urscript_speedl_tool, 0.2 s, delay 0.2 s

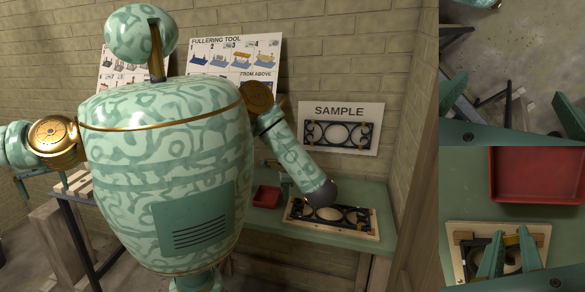R 211 676 951, 1 100 1, 12 -2 99, 19. L -628 482 795, 0 100 0, -93 0 -38, 110. Base. Camera 741, -4 42 91, 100 9 0

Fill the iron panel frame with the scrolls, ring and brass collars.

speedl(in_tool([-0.097, -0.137, 0.041, -0.02, 0.03, 0.41]), a=5) # right
rq_move(255) # right
speedl(in_tool([0.000, 0.000, 0.000, 0.00, 0.00, 0.00]), a=5) # left
rq_move(0) # left
set_base([0.000, 0.000, 0.00])
